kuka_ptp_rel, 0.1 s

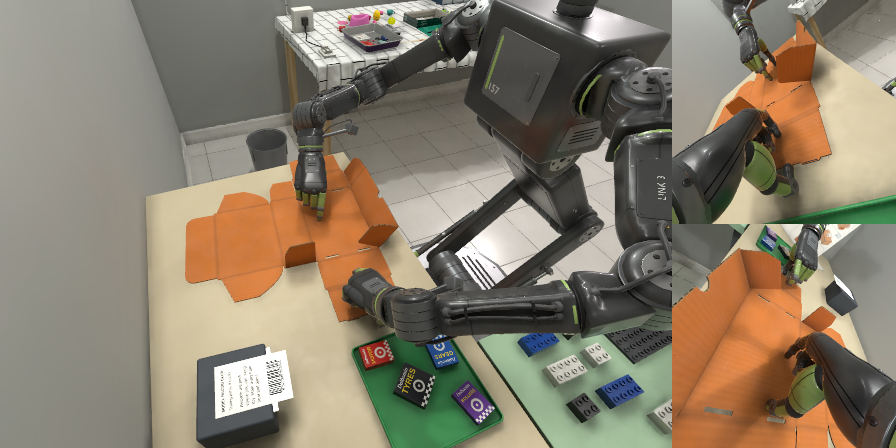R joints 47 27 -50 84 72 -70 -37, 509 -73 796, 1 0 -100, 27 96 0, 48, tips 15 3 123, 15 89 124, 6 44 74, -10 40 66, -21 39 59. L joints 67 52 -87 76 127 -52 -78, 496 224 781, 2 -14 -99, -16 98 -14, 28, tips 16 -17 107, 16 -75 107, 6 -44 75, -10 -40 67, -22 -39 60. Torso joints 379. Base. Camera 684 553 1415, -23 -65 -73, -94 33 1

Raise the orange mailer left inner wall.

R: GRIP(32.9)
L: PTP_REL {A1 0.18, A2 0.15, A3 -0.01, A4 0.37, A5 -0.15, A6 0.01, A7 0.36}
L: GRIP(26.1)
